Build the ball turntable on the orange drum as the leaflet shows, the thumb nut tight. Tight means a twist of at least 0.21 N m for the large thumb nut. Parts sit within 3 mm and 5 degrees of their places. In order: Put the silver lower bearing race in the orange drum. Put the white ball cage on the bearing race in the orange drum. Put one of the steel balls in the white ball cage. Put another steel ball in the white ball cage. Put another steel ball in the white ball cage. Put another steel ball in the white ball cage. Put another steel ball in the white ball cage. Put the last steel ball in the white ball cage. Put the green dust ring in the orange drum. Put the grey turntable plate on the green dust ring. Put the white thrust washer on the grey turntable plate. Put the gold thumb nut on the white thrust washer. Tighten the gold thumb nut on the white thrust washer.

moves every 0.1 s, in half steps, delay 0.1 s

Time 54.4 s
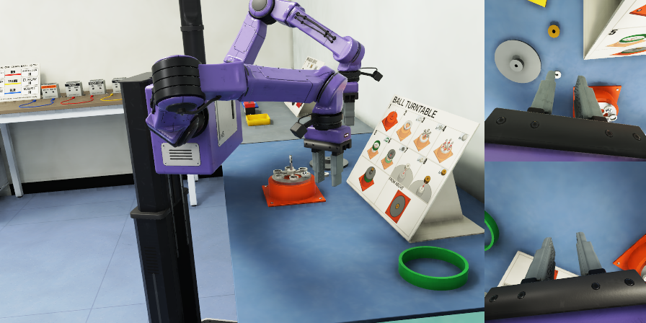C517 R542596509500600500426500567034e467529471 L579588616499600499489499401031e520497664

L597528592501452499500
L594536592501452499500
L590546591501452499500
L587556588501452499500
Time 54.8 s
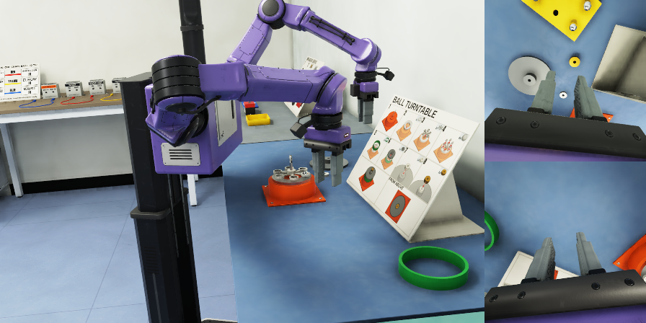C517 R542596509500600500426500567034e468529471 L595592631499600499518499402031e527502665

L584568583501454499500
L577580576501454499500
L564592563501460499500
L550600552501466499500
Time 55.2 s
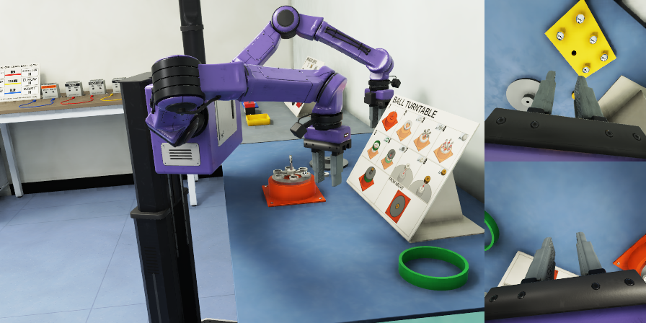C517 R542596509500600500426500567034e467529471 L609603646499600499544500410031e537511666

L531590535501478499500
L516572518
L506542506
hold
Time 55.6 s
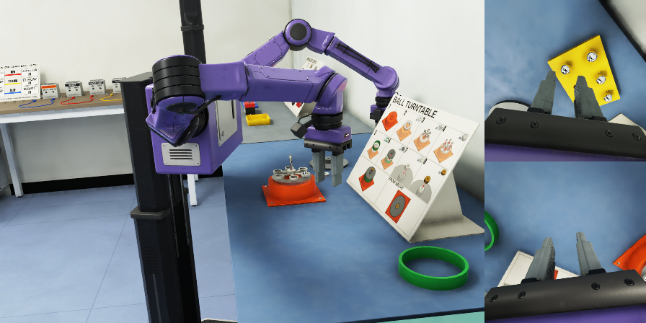C517 R542596509500600500426500567034e468529471 L616618653499600499558500418031e545521666

hold
hold
hold
L501514501
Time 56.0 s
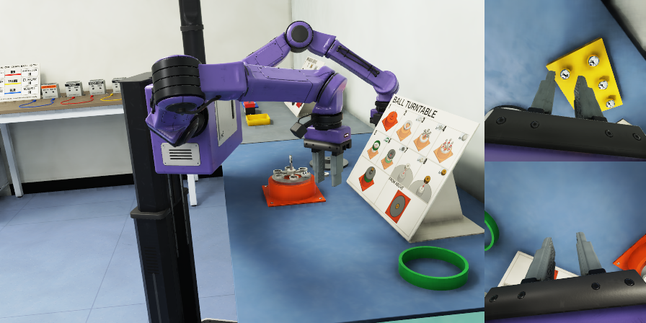C517 R542596508500600500426500567034e468529471 L616621653500600500558500419031e546522666

L501528501501500499500
L501538501
L501536501
L499524501
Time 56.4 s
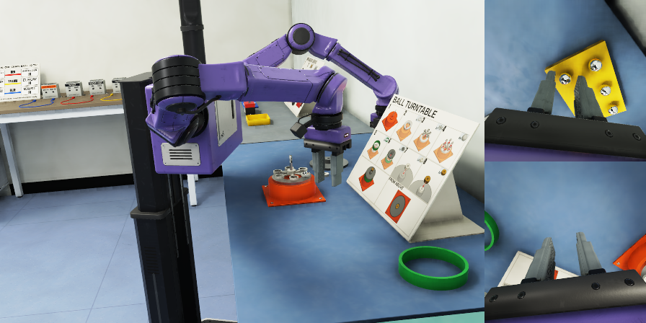C517 R542596509500600500426500567034e468529471 L616625653500600500558500419031e547524665

hold
hold
L500500500
L500500500500500500470
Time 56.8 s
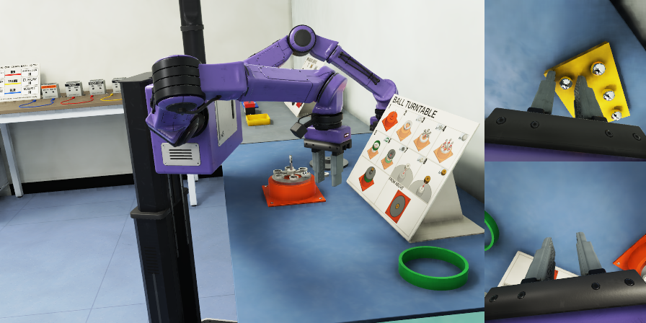C517 R542596509500600500426500567034e468529471 L616627653500600500558500419031e547525665

hold
L500500500
hold
L500498500
L500486500
L500474500
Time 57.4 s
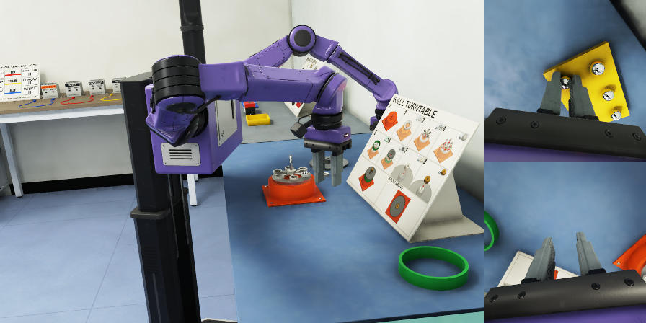C517 R542596509500600500426500567034e468529471 L616627653500600500558500419017e548526665

L500464500
L499464499
L499476499
L500488500
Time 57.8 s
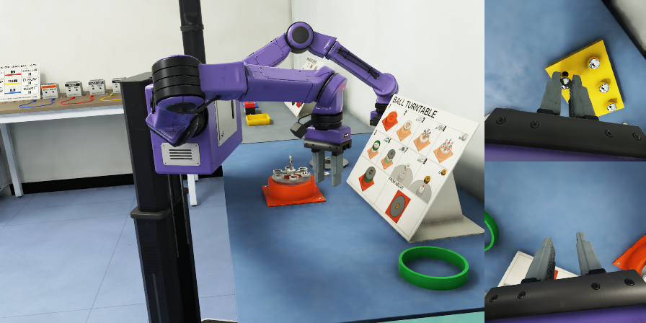C517 R542596509500600500426500567034e468529471 L616622653500600500558500419017e546523665

hold
hold
hold
L497480497
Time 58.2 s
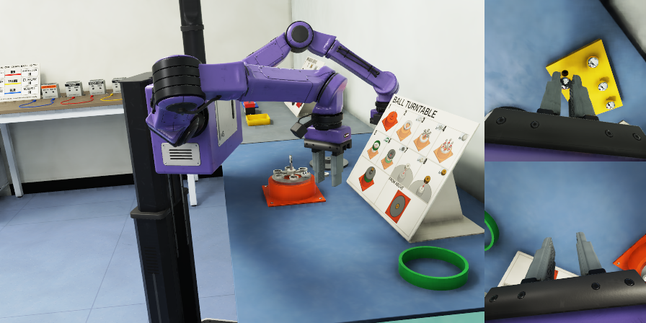C517 R542596509500600500426500567034e468529471 L617621653500600500558500419017e546522665

L490458490500502500500
L471436472500508500500
L448428453500516500500e454438490
L426434433500526500500e446430484
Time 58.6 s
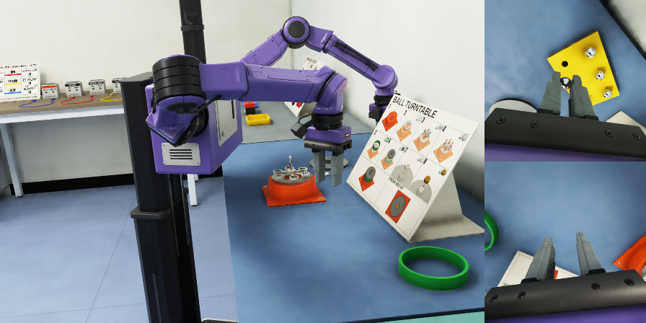C517 R542596509500600500426500567034e468529471 L614614651501600500556500417017e543518666

L413446420499530501500e443434482
L403460413500534503500e443442482
L399470412500534503500
L396474412500534503500
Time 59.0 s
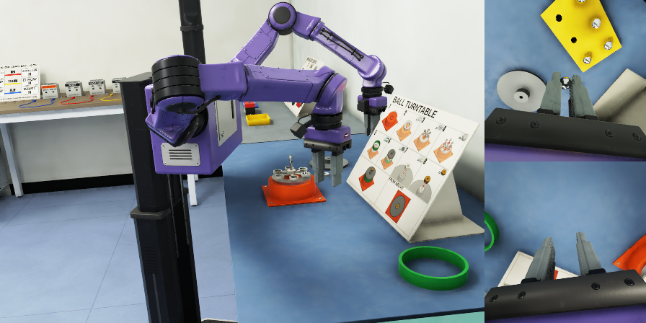C517 R542596508500600500426500567034e468529471 L599605637501600500540500409017e533507663

L396478412499534501500
L394480414499534501500
L392482414499536501500
L390482415501534501500
